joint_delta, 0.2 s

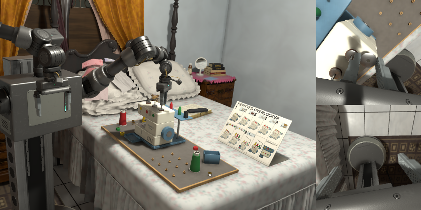R joints 161 14 -123 117 -44 56 -164, 372 -110 1118, 0 0 -100, 0 -100 0, 110. L joints 131 14 87 109 67 34 -23, 293 618 997, 1 -1 -100, 31 -95 1, 30. Torso joints 601. Base. Camera 1430 -672 1529, -64 70 -30, 72 69 7

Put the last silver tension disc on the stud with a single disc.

R499499499498500500498500 L539528470470492538478470
